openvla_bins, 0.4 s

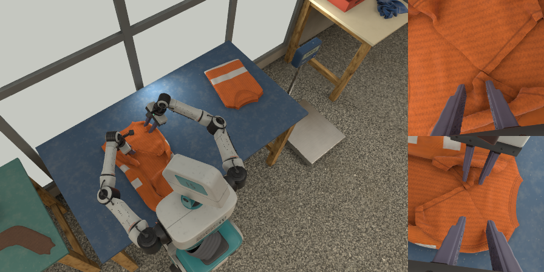R -314 -46 1784, -43 51 74, -60 -78 18, 37. L -426 80 1846, 14 29 95, 61 73 -31, 36. Base. Camera 1684, 3 -49 -87

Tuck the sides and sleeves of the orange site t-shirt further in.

128 128 128 128 128 128 73 128 129 131 128 128 128 71 128 128 128
